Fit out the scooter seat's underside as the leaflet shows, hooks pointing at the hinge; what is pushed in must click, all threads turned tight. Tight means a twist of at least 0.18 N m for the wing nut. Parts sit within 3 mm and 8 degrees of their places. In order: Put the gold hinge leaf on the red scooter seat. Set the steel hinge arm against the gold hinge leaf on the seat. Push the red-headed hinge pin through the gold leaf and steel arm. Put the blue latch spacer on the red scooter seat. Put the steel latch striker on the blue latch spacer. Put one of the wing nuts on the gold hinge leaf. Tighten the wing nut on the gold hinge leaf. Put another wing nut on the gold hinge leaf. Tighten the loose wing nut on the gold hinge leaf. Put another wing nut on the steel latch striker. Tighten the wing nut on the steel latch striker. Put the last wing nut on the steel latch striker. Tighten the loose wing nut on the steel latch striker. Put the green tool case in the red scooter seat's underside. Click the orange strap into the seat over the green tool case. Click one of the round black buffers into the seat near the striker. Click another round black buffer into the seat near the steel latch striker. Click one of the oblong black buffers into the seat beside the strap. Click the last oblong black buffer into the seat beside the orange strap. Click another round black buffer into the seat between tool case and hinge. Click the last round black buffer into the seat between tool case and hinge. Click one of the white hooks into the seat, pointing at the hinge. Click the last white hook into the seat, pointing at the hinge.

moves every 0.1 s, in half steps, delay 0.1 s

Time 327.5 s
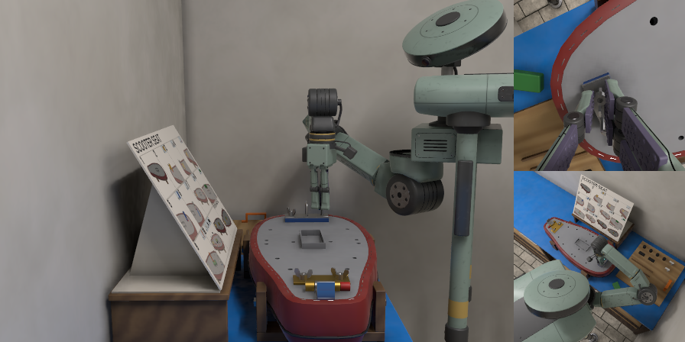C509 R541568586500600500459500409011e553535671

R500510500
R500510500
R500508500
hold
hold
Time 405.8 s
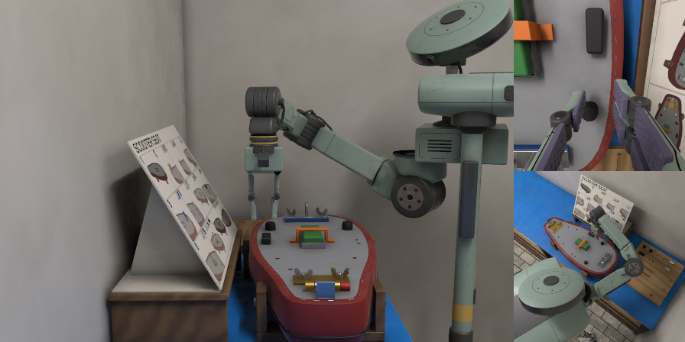C509 R504566559499600500400499502031e535527642

R471490617
R464490613
R458496608
R455510603e535510538
R451534598e536504534
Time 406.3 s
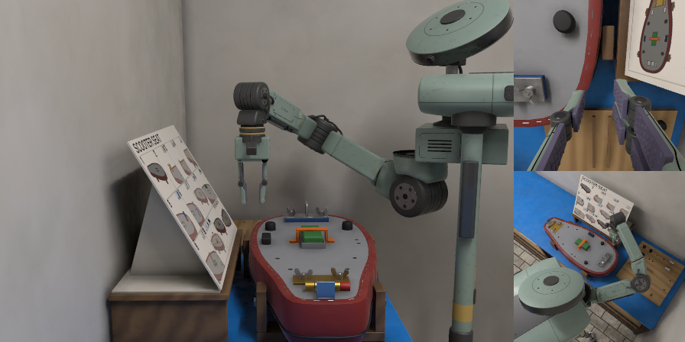C509 R497563588500600499400500502031e546532658

R453556587e527516530
R451570579
R448576578
R448574578
R448574578
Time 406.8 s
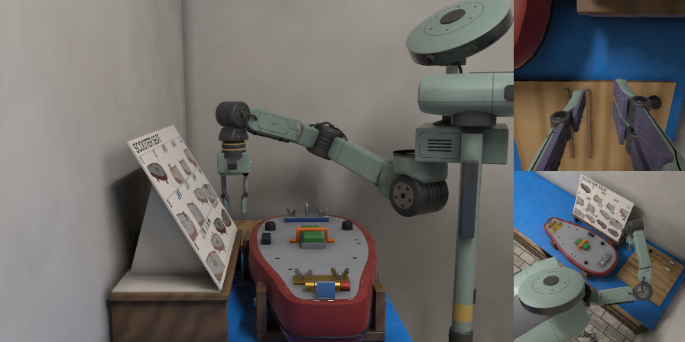C509 R484577611500600500400500502031e552539666

R450566569
R459554556
R474534534
R488516516
hold
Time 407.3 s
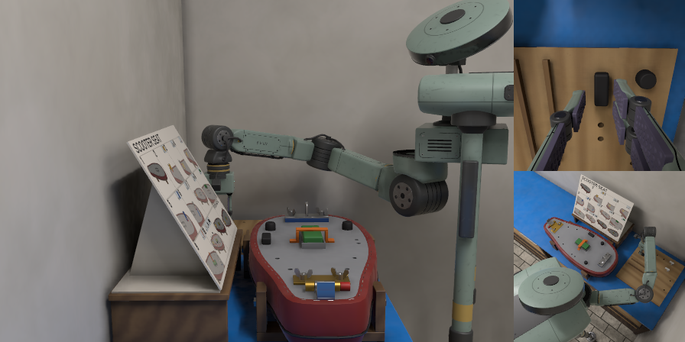C509 R474592627500600500400500502031e552548669

hold
hold
R500512500500502500500
R499526498
R499536498
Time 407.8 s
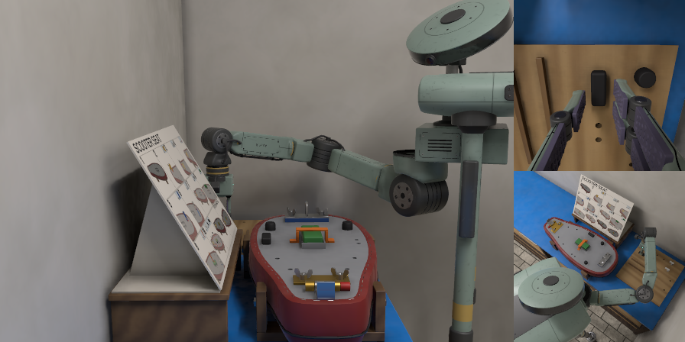C509 R473594627500600500400500503031e552548669

R502534499
R502526499
R500520500
hold
R500504500
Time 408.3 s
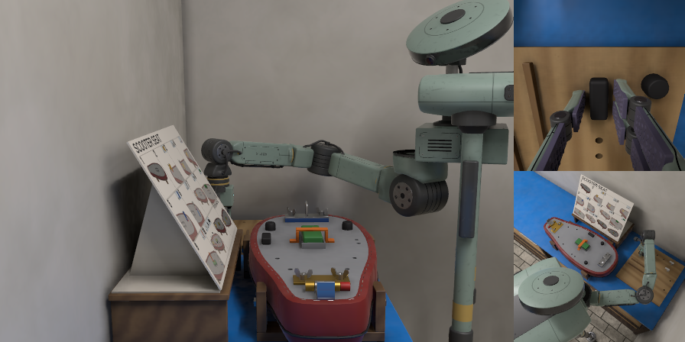C509 R473601627500600500400500503031e552552670

hold
R500500500500500500477
hold
hold
hold
hold
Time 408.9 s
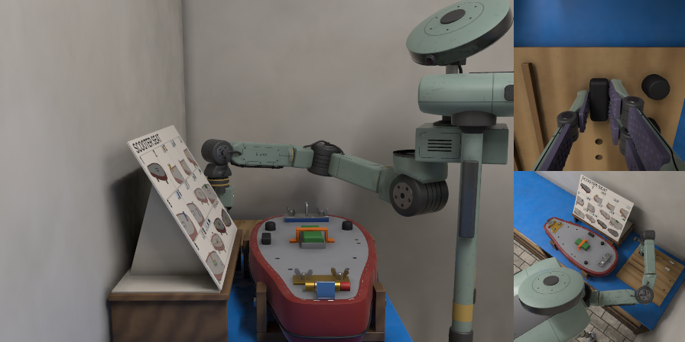C509 R473601627500600500400500503020e552552670

hold
hold
hold
hold
hold
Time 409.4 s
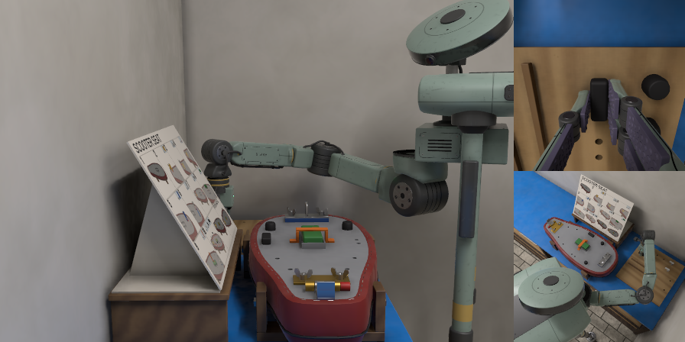C509 R473601627500600500400500503018e552552670

R503474497
R510448489
R529430470
R548430448
R557430435
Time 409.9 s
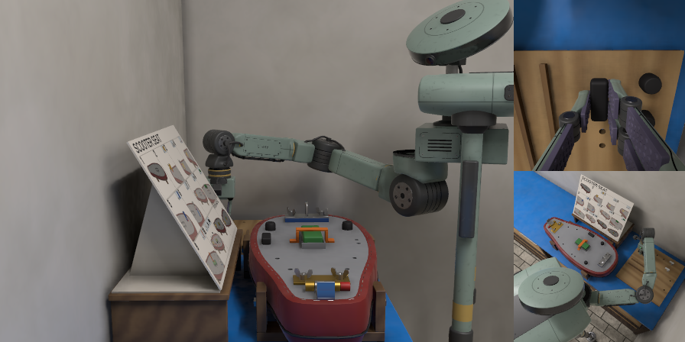C509 R476593624500600500400500503018e553548669

R559430433
R561430432
R561430432
R561432432
R561436432
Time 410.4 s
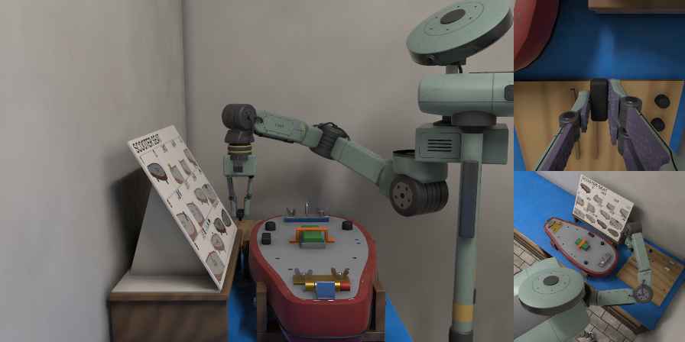C509 R491575608499600500400499503018e555537667

R565446427
R571458423
R572466421
R574468418
R574480418
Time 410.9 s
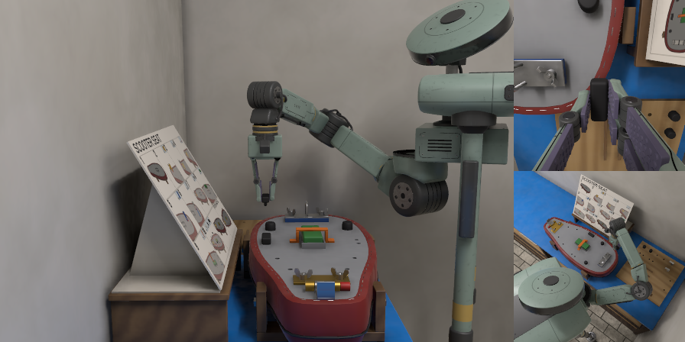C509 R508562589499600500400499503018e555527662

R574492418e481474466
R575502416e461496461
R574506414e451502455
R573510416e442510447
R577510415e446500438
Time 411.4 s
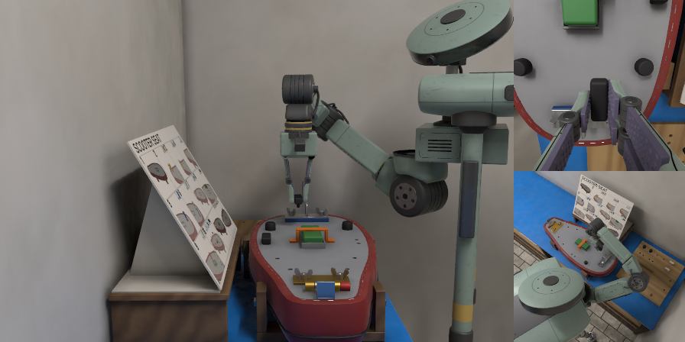C509 R527560568499600501400499503018e548522653

R575514416e442506430
R575520416e437512419
R574528418e440512413
R569534424e449510410
R554536440e457518423
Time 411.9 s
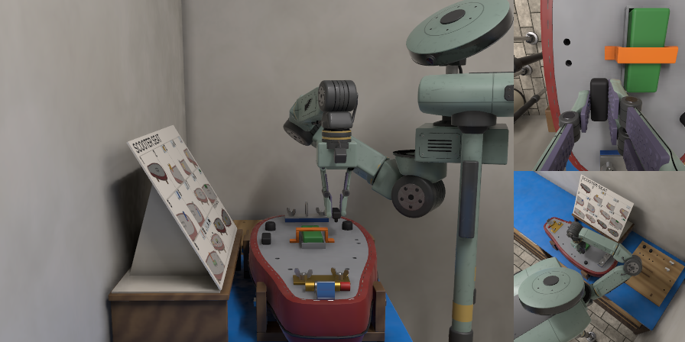C509 R546564547499600501400499503018e533523634

R537534459e471518446
R519522478e485512473
R506508492
hold
R498500501
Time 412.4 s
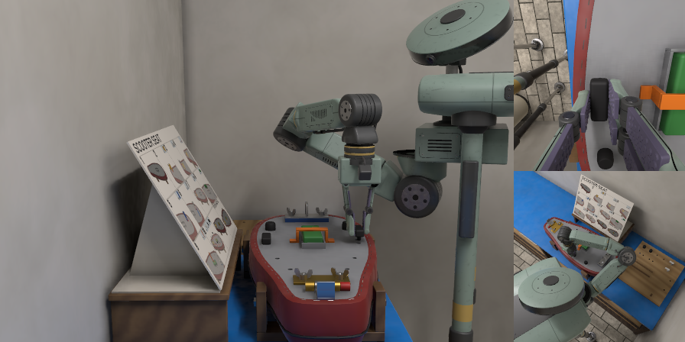C509 R555571537500600500400500503018e527525622

hold
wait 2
R498504501
R498506501
R500510500
R500510500
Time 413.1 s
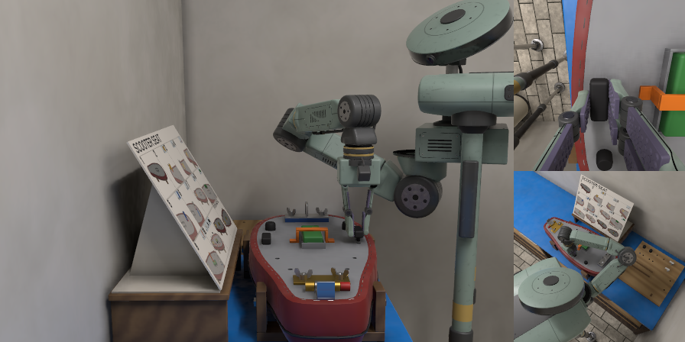C509 R554571537500600500400500503019e527526622

R500510500
R500510500
R500512500
R500512500
R500510500
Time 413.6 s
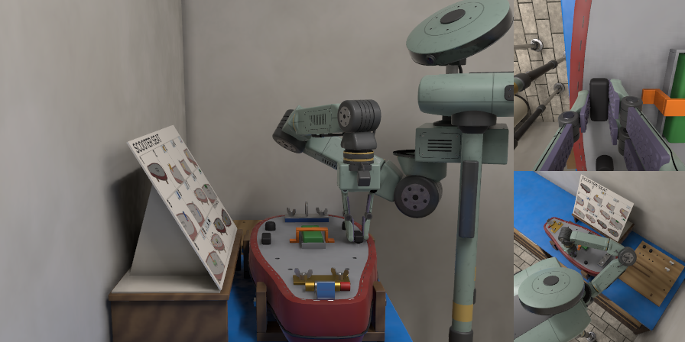C509 R554574537500600500400500503019e526527622

R500514500
R500518500
R500522500
R500528500
R500532500
R498500501
hold
